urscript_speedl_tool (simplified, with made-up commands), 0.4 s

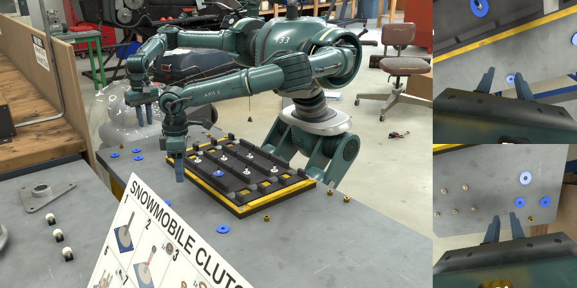R -275 484 1328, 1 100 0, -80 1 -60, 22. L -123 505 968, 1 100 1, 3 1 -100, 44. Base. Camera 585, -2 40 92, 100 5 0

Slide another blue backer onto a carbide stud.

right: speedl(in_tool([0.000, 0.000, 0.000, 0.00, 0.00, 0.00]), a=5)
right: rq_move(204)
left: speedl(in_tool([-0.102, 0.067, 0.099, 0.00, 0.00, 0.00]), a=5)
left: rq_move(154)
set_base([0.000, 0.000, 0.000])
